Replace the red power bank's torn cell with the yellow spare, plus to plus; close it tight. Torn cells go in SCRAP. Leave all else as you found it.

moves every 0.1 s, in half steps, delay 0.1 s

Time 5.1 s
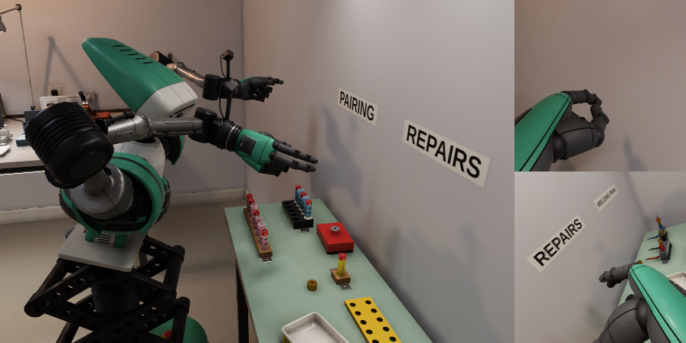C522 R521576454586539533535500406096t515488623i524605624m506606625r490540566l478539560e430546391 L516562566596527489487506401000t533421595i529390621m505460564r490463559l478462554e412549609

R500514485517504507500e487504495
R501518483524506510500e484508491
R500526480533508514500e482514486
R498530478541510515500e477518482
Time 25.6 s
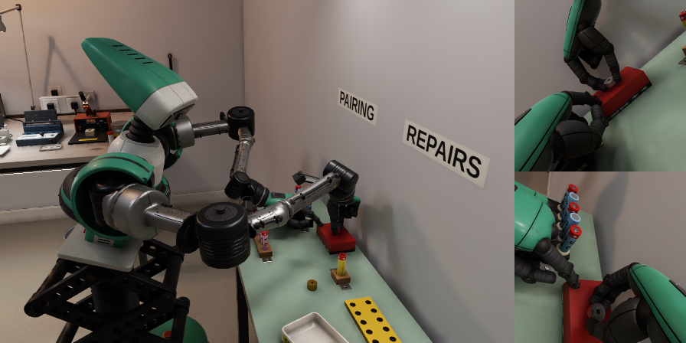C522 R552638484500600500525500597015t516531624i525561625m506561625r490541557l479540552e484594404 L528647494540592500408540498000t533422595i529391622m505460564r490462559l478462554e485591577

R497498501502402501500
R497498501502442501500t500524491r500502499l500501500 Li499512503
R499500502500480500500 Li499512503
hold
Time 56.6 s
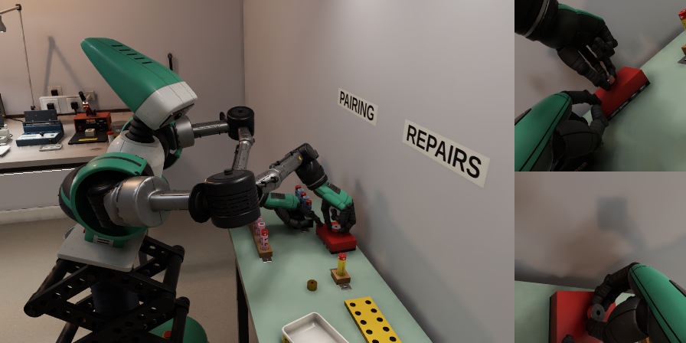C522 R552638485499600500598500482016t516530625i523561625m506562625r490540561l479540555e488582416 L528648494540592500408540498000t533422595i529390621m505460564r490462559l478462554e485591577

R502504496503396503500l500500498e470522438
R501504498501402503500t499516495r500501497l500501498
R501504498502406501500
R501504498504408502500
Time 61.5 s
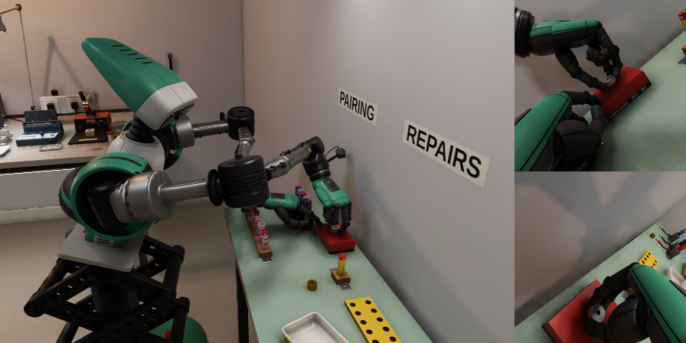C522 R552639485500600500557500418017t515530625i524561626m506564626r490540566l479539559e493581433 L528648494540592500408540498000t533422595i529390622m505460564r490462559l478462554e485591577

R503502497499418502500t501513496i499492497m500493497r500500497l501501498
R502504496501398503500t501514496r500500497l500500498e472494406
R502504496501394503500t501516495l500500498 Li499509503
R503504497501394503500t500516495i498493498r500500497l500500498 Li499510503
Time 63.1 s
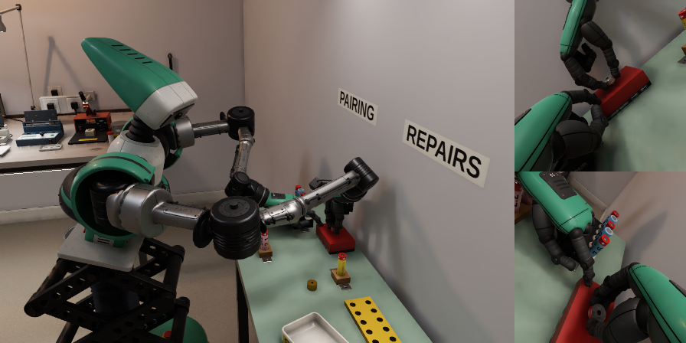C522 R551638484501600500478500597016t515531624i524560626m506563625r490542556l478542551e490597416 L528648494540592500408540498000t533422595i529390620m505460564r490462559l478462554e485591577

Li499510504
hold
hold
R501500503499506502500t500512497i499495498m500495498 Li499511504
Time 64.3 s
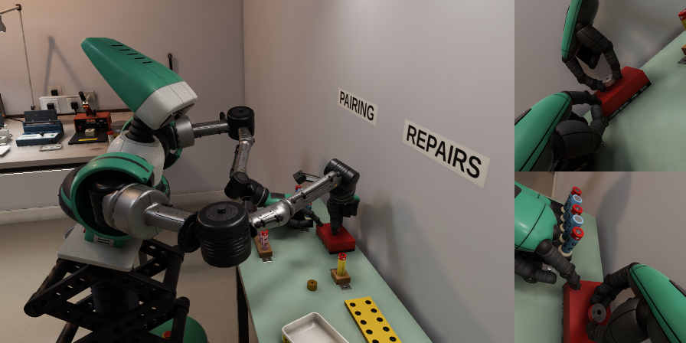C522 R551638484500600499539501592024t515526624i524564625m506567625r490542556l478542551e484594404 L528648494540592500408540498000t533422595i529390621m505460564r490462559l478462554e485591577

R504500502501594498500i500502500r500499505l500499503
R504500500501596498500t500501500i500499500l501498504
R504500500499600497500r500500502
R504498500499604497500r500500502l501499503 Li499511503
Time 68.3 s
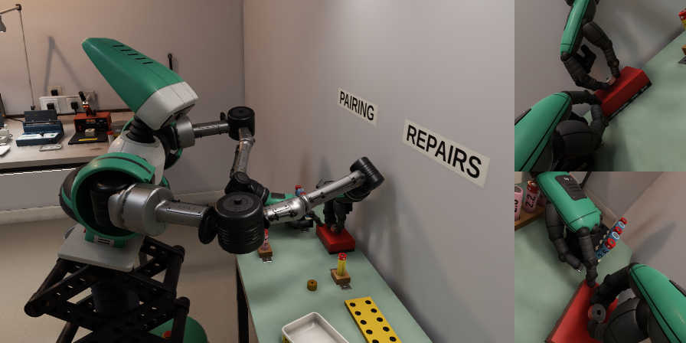C522 R551638484500600500472499596017t514530624i524561625m506562625r490542556l478541551e491596418 L528648494540592499408540498000t533422595i529390621m505460564r490462559l478462554e485591577

hold
Li499510503
Rt503513496i499495498r500501500l500501500
R500500500500506500500t501506498i499498499m500497499
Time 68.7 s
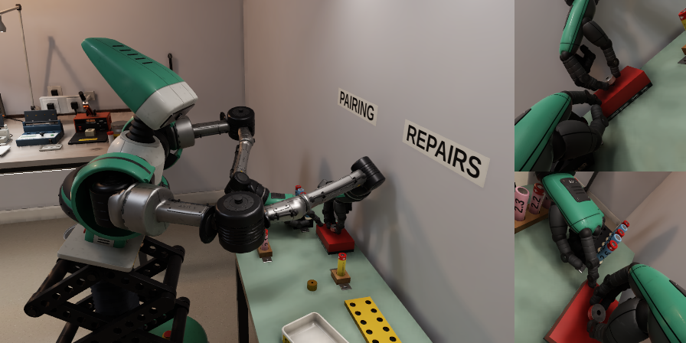C522 R551638484500600501470499595017t514529624i524561625m506562625r490542556l478541551e491596419 L528648494540592500408540498000t533422595i529390621m505460564r490462559l478462554e485591577

R500500500498512499500t500501500i500501500m500501500r500499500l500499500
R499500502498524499500t500499500i500501500m500502500r500499500l500499500
R502502501500538500500t500499500i500502500m500502500
R503504499500562500500t500499500i500503500m500503500
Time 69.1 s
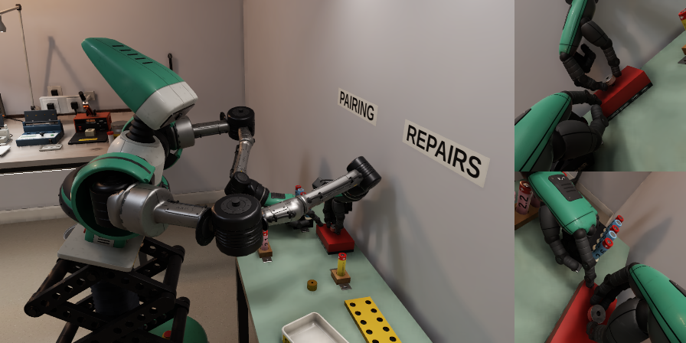C522 R551638484500600500483500599021t514527624i524562625m506563625r490541556l478541551e490596416 L528648494540592500408540498000t533422595i529390621m505460564r490462559l478462554e485591577

R503504499498586499500t500497500i500504500m500504500e467482434
R502502501499594497500i500505500m500504500r500498502l501500503 Li499510504
R502500501501594498500t501498500i500505501m500503501r500499506l501499503
R504500500501594498500m500502501l501499506e481462477
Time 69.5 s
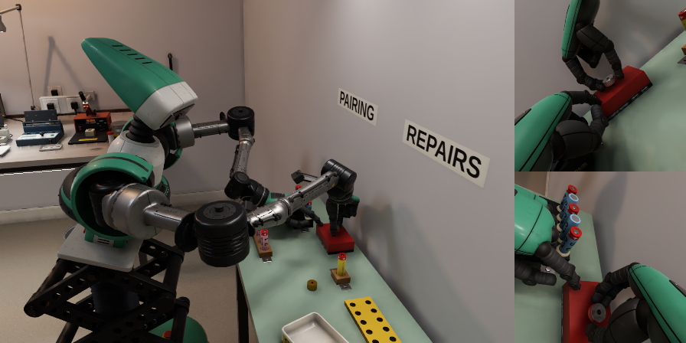C522 R551638484500600499543501590028t514524624i524567625m506567625r490540557l478540552e484593404 L528648494540592500408540498000t533422595i529390621m505460564r490462559l478462554e485591577

R504500500501594498500r500500504 Li499509503
R504500500501594498500r500500502l501499504 Li499508503
R504502500499598497500r500500502
R504500500499600497500r500500502l500500502e524472547
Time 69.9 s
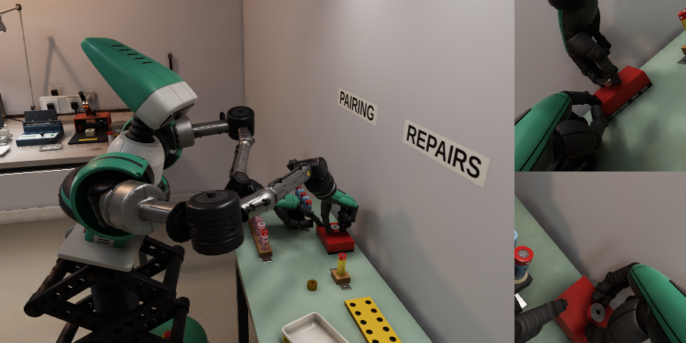C522 R551638484500600500591500541030t515524624i524569626m507569626r490540563l479539558e481586402 L528648494540592500408540498000t533422595i529389622m505460564r490462559l478462554e485591577

R504498502499602497500r500500502
R504498502498602499500r500500502l500500501e535482577 Li500508503
R502500501500602500500
R500500500500602500500e531496591 Li500509502
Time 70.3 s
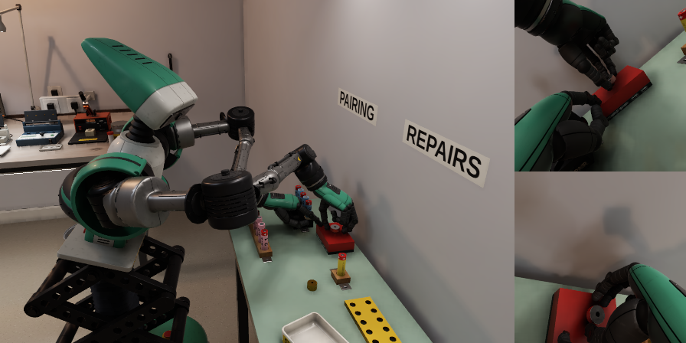C522 R552638484500600501595500468030t515524624i524569626m506569626r490540565l478539560e487581414 L528648494540592500408540498000t533422595i529389622m505460564r490462559l478462554e485591577

R499502502498602499500
R499502502497586501500e519506584
R497502501499546502500 Li499510502
R498500499499514502500
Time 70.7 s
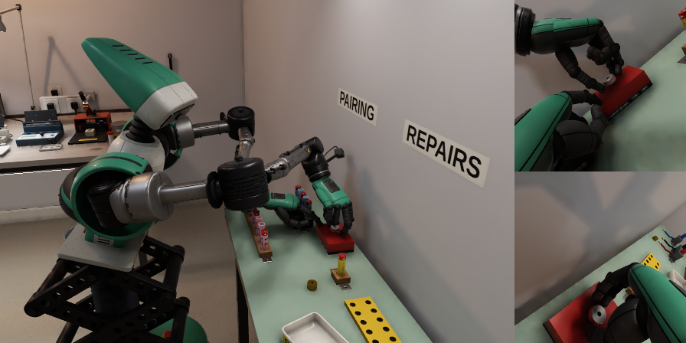C522 R552638484500600501555500416030t515524624i524569626m506569626r490540566l478539560e493581431 L528648494540592500408540498000t533422595i529389621m505460564r490462559l478462554e485591577

Li498511503
Li499509503
Rt500505500i500494500m500495500
Ri500493500m500494500
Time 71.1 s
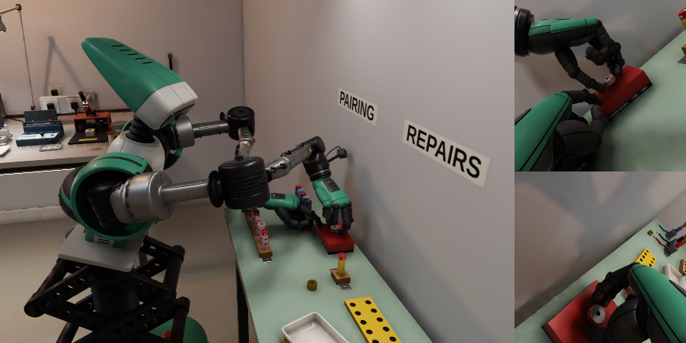C522 R552638484500600500553500415030t515524624i524569626m507569626r490540566l478539560e493581433 L528648494540592500408540498000t533422595i529390620m505460564r490462559l478462554e485591577

R500500500500498500500t500505500i500493500m500494500 Li499510504
Rt500505500i500493500m500494500
R500500500500498500500t500499500i500493500m500499500
R502502501500496500500t500499500 Li499511504
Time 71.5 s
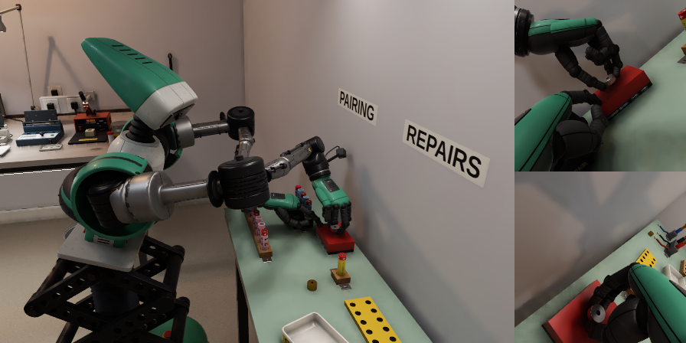C522 R551638484500600500554500416018t515529625i524561626m507563626r490540566l478539560e493581433 L528648494540592500408540498000t533422595i529390621m505460564r490462559l478462554e485591577

R502502501499494502500t501506498i499497498m500496498
R500502500499490502500t501512497i498495497m499493497r500501498l501501498 Li499511504
R500502500500472500500t501516496i498493497m499491497r500500497
R503502499502436501500t500510498i499494498m499493498l501501497
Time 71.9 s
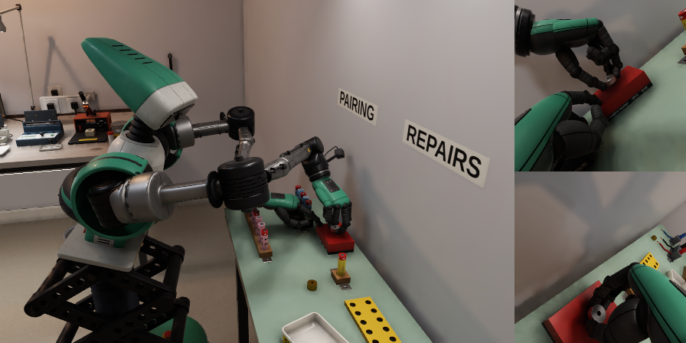C522 R551638484500600500560500420016t515530624i524559625m506562626r490540565l479539559e493581432 L528648494540592500408540498000t533422595i529390621m505460564r490462559l478462554e485591577

R503502499501406503500r500500497e476490416 Li499511503
R501502498499396502500t500512497i499494498m500493497r500500497l500500498
R501504498499394502500t501514496l500500498
R501504498501392503500t500515496i499494498r500500497l500500498e465518418
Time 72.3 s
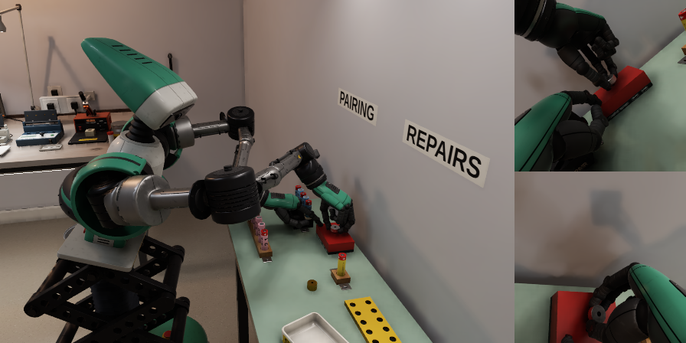C522 R551638485499600500597500476016t515529624i524558625m506561625r490540561l479540556e488580417 L528648494540592500408540498000t533422595i529390621m505460564r490462559l478462554e485591577

R502504496501394503500l500501498
R502504496501400503500r500501497l500501498
R502504496503404503500l500501498
R502504496503406503500e494528484
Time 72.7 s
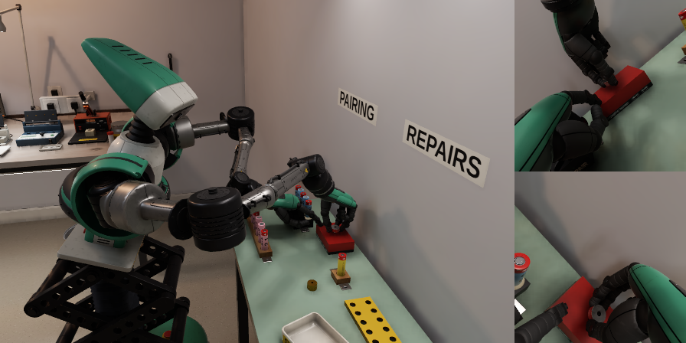C522 R551638484499600499586501551016t515530624i524558625m506562625r490541558l478541553e482585403 L528648494540592500408540498000t533422595i529390621m505460564r490462559l478462554e485591577

R501504498502408501500r500501499l500501498
R501504498501406503500e520546524 Li498511503
R501502498503398503500
R501502498503392503500t499514496r499501499
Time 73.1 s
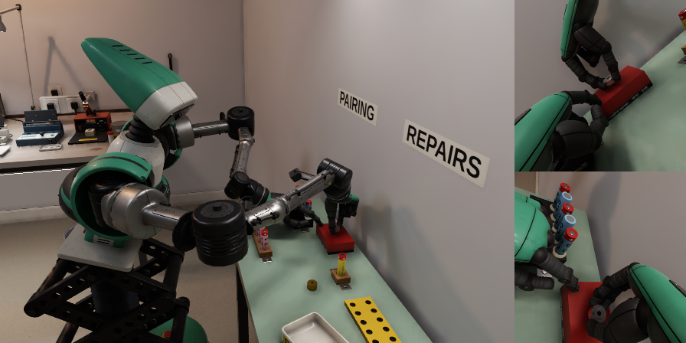C522 R551638484500600499533501594015t515530624i524559625m506562625r490542557l478542551e483592403 L528648494540592500408540498000t533422595i529390621m505460564r490462559l478462554e485591577

R501500498501392503500
R500500500501420503500 Li499511504
R500500500501462503500
R500500500501490503500
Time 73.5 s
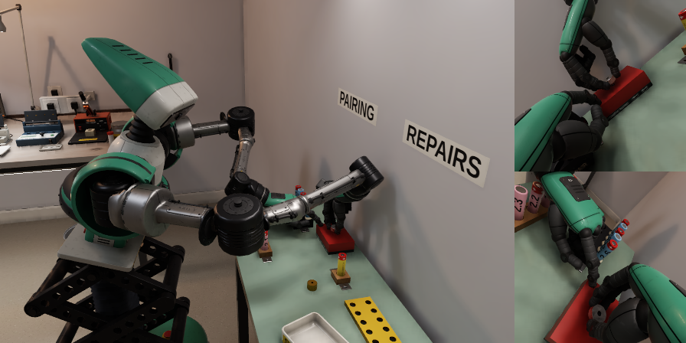C522 R551638483500600500469500595016t514530624i524559625m506562625r490542556l478542551e491597418 L528648494540592500408540498000t533422595i529390621m505460564r490462559l478462554e485591577

hold
Rt501513496m500492497r500501500
R502500501500504500500t500506498i499497499m500496498
R502500501500510500500t501500500i500501500m499500500r500499500
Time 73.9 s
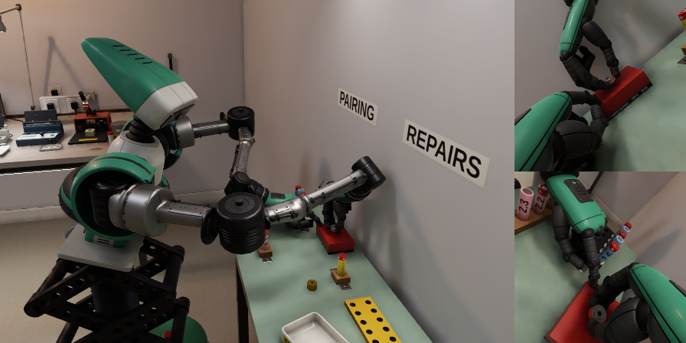C522 R551638484500600500467499595016t514530624i524558625m506562626r490543556l478542551e492597420 L528648494540592500408540498000t533422595i528390621m505460564r490462559l478462554e485591577

R502500501500522500500t500499500m500501500r500499500
R502502501500536500500t500499500i500502500m500502500e486494462 Li499512503
R502502501498558499500t499499500i500502500m500503500
R502502501498584499500t500497500i500504500m500504500
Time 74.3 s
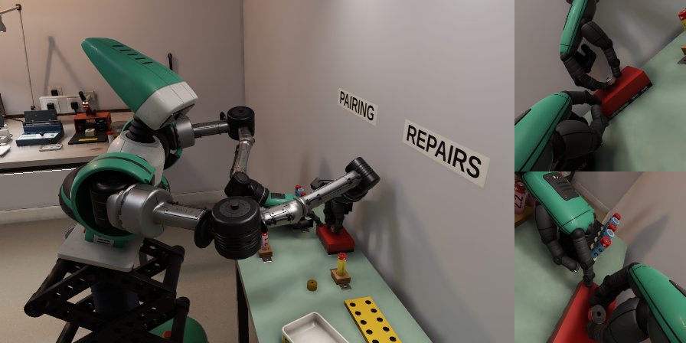C522 R551638484500600500489500599020t514527625i524560625m506564626r490542556l478542551e490597415 L528648494540592500408540498000t533422595i529390621m505460564r490462559l478462554e485591577

R504502502500596500500t500495500i500508500m500505500r500498502l500500502
R504502500501598498500t501497500r500499506l501498505e469470450
R503502499499596497500r500499506l501497505
R502500501501592498500l501498505
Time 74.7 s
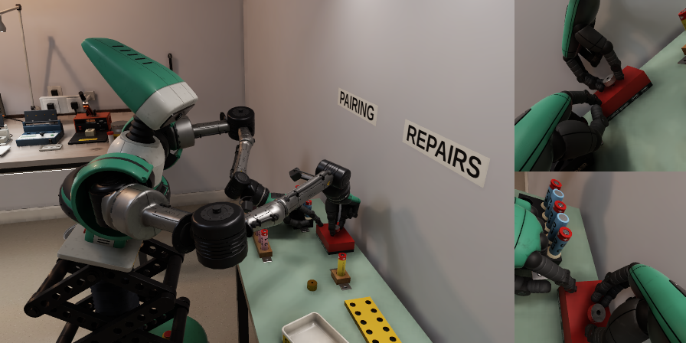C522 R551638484500600499555501583030t515524625i524568625m506569626r490540560l478541554e483593403 L528648494540592500408540498000t533422595i529390621m505460564r490462559l478462554e485591577

R504500502501592498500i499501500r500500502l500500503
R504502500501598498500r500500502l500500502e512470524 Li499511504
R504500500499604497500r500500502l500500502
R502498501499604497500r500500502
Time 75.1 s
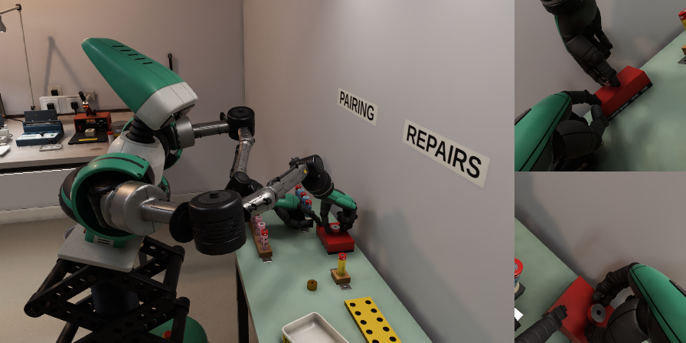C522 R551638484500600501596500527031t515524624i523569625m506569626r490540564l478539558e482586403 L528648494540592500408540498000t533422595i529390621m505460564r490462559l478462554e485591577

R502498501499594497500r500500502e530480564
R502498501498558499500 Li499511503
hold
hold
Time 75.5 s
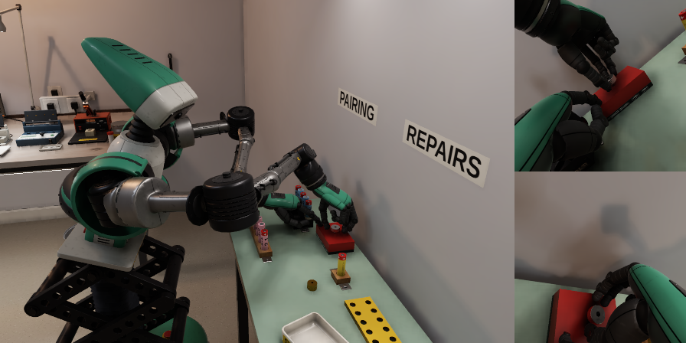C522 R551638485500600500597500474031t515524624i523569625m506570626r490540566l478539559e488582414 L528648494540592500408540498000t533422595i529390622m505460564r490462559l478462554e485591577

hold
Rt500504500i500497500m500496500
R499500502t500506500i500495500m500494500
R499500502500498500500
Rt500505500i500495500m500494500
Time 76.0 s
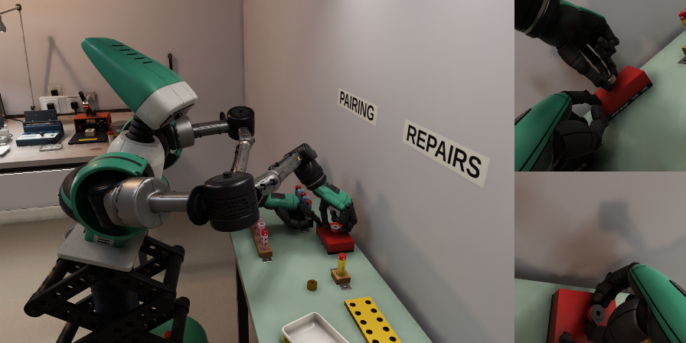C522 R551638484500600500597500474025t515527625i523567625m506566626r490540566l478539559e488582414 L528648494540592500408540498000t533422595i529390621m505460564r490462559l478462554e485591577

R501500498500496500500t500500499i500495500m500499500
R501500498500494500500i500495500
R502500501499492502500m500500499
R502502501499484502500t500507499i500499499m500495498
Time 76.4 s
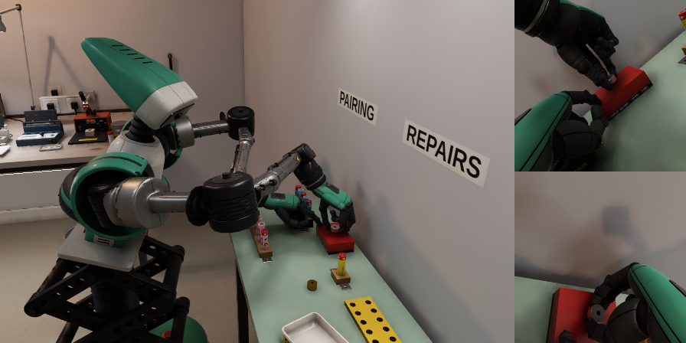C522 R551638484500600500597500477020t515528624i524562626m506564626r490540566l478539559e488582413 L528648494540592500408540498000t533422595i529390621m505460564r490462559l478462554e485591577

R500502500501454503500t501511498i500498499m500494498r500500497l501500497
R501504498501422503500t501510499m500495499
R501504498501408503500t501509498i499497499m500495498r500500497e471516445
R501504498501408503500t501510498i499496499m500494498r500500497l501500498
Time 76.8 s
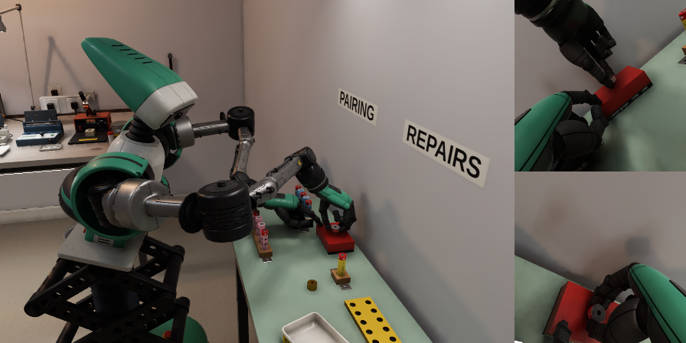C522 R551638485499600500599501510018t515530624i524561625m506563625r490540564l479539557e485585407 L528648494540592500408540498000t533422595i529390621m505460564r490462559l478462554e485591577

R500504500501408503500t500511497m500493498l501501498
R500504500501408503500t500514496i499494498m500493497r500500497l500501498
R500504500504408502500m500492497r500500497l500500498
R500504500503408503500l500500498
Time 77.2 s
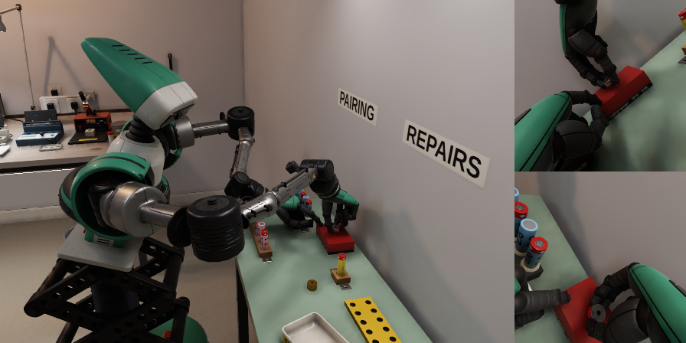C522 R551638484500600499570501571017t516530624i524561625m506563625r490540561l479540555e482589401 L528648494540592500408540498000t533422595i529390621m505460564r490462559l478462554e485591577

R498502499501406503500r500501497l500501498e527524539
R498502499501404503500
R500500500501406503500
R500500500501410503500t500514496r500501499l500501498
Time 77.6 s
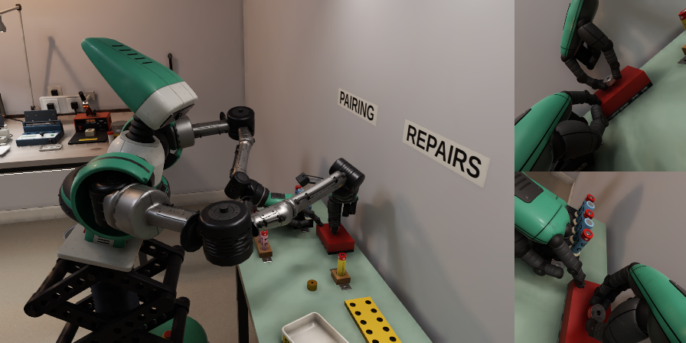C522 R551638484500600499509501600016t516530624i524560625m506562625r490541557l478541552e487595409 L528648494540592500408540498000t533422595i529390621m505460564r490462559l478462554e485591577

R500500500502440501500
R500500500502478501500
Rr500501499
hold
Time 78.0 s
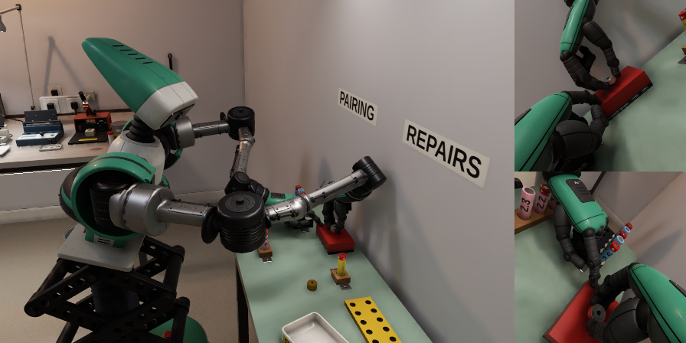C522 R551638483500600501465499594017t515530624i524560625m506562625r490542557l478542551e492597420 L528648494540592500408540498000t533422595i529390621m505460564r490462559l478462554e485591577

Rt500512497i499496499m500494498
R499500502500506500500t500504499i500499499m500498499
R499500502500512500500t500499500i500501500m500501500r500499501e495492485
R502500501500526500500t500499500
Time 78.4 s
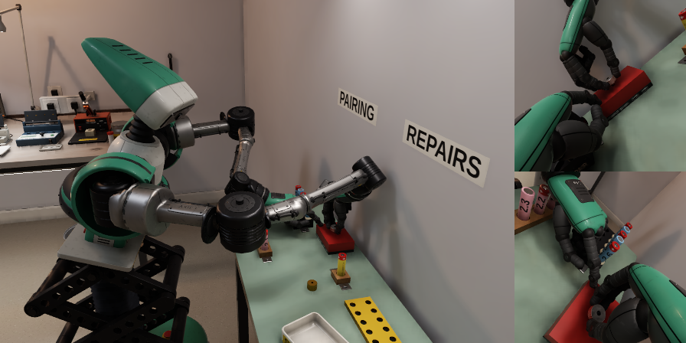C522 R551638484500600501467499594017t515529624i524560625m506563626r490542556l478542550e492597420 L528648494540592500408540498000t533422595i529390621m505460564r490462559l478462554e485591577

R502500501498542499500t500499500i500502500m500502500
R502502501498568499500t500498500i500503500m500502500
R503502499498590499500t500496500i500507500m500506500r500500501l500499501e465484429
R503502499501596498500t500496500m500505500r500499504l501498503
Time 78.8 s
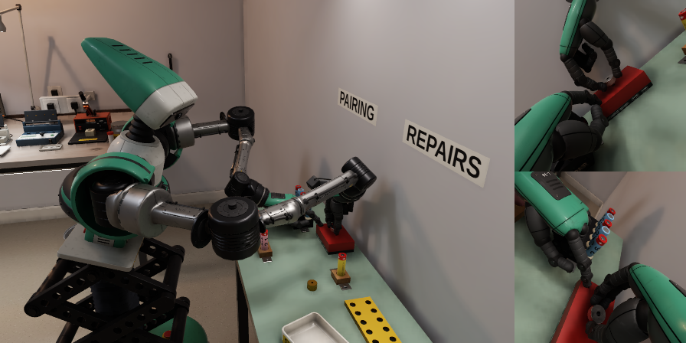C522 R551638484500600499499501600022t515527625i524562625m506565626r490541557l478542550e488596411 L528648494540592500408540498000t533422595i529390621m505460564r490462559l478462554e485591577

R502502501501594498500t500498500m500503500l501498505
R504500502501594498500r500499507l500499503
R504500502501594498500l500499505e489458491
R502500501501594498500e503480508 Li498510503
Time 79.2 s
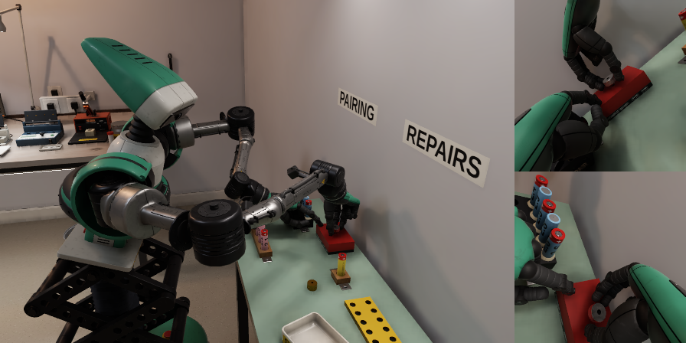C522 R551638484500600500564500576030t515524625i524568625m506569626r491540561l479540555e482590401 L528648494540592500408540498000t533422595i529390621m505460564r490462559l478462554e485591577

R504498502501600498500r500500502l501499504
R504500500499604497500
R504498502499606497500l500500501
R501498503498606499500e535482577
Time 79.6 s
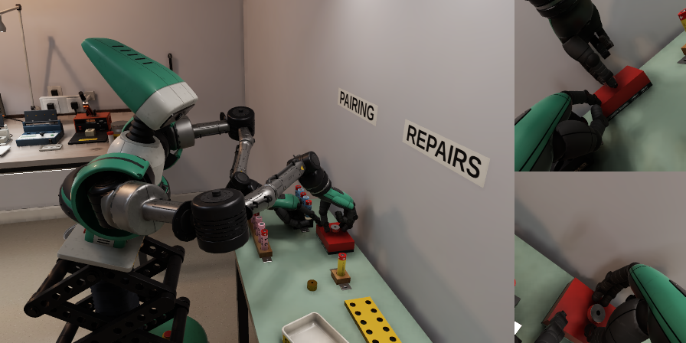C522 R551638484500600501599500514030t515524625i524569625m506569626r491540565l479539559e484586406 L528648494540592500408540498000t533422595i528390621m505460564r490462559l478462554e485591577

R502500501498606499500e534478590 Li499511503
R503500499498606499500
R500502500498606499500e525498597
R497500501499590502500e516494587 Li499511504
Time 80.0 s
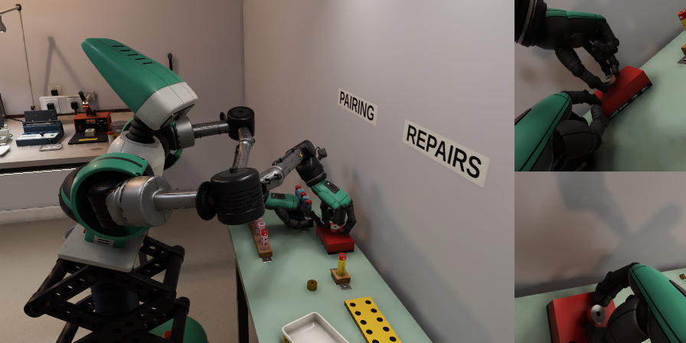C522 R552638484501600501580500440030t515524625i524569625m506569626r491540566l479539559e491583423 L528648494540592500408540498000t533422595i528390621m505460564r490462559l478462554e485591577

R497500501499548502500
R498502499499514502500
Li499511504
hold
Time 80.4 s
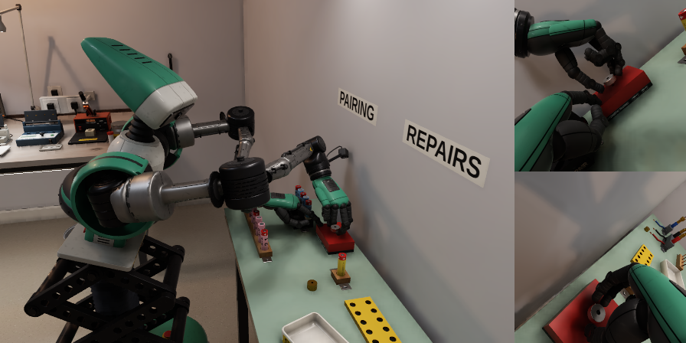C522 R551638484500600500549500413030t515524625i524569625m506569626r491540566l479539559e493582434 L528648494540592500408540498000t533422595i529390621m505460564r490462559l478462554e485591577

R501500503t500505500i500497501m500495500
Rt500506500m500494500 Li500510503
Rt500506500i500496500m500494500e498488504
R503500499500498500500t500505500i500493500m500494500
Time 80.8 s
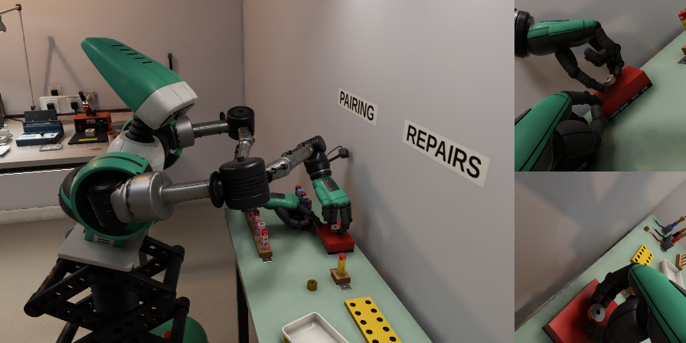C522 R551638484500600500549500413024t515527625i524567626m506566626r491540566l479539559e493582435 L528648494540592500408540498000t533422595i529390622m505460564r490462559l478462554e485591577

Rt500500499i500493500m500499500e497486501 Li499510503
R501500498500496500500
R500502500500494500500t501507498i499498499m500496498 Li499511503
R502502501499490502500t501513497i499498498m500493497r500501498l500501498
